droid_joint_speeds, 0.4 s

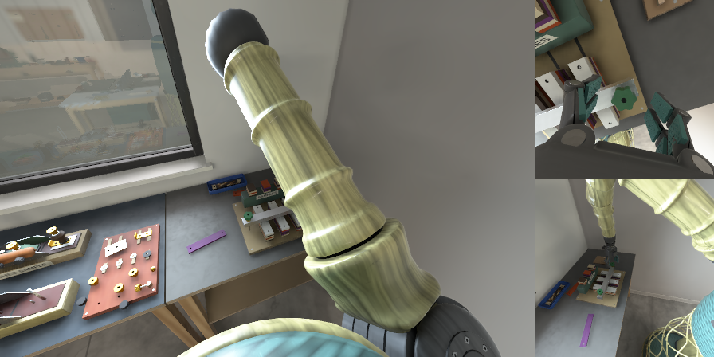R joints 123 0 -43 114 66 -39 143, 571 -559 115, 0 -1 -100, -77 -64 0, 80. Torso joints 775. Base. Camera 122 -48 757, 65 -43 -63, -55 -83 0

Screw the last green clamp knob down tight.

[0.19, -0.16, -0.18, 0.04, -0.22, -0.24, 0.16, 0.28, -0.001, 0.000, 0.000, 0.000]
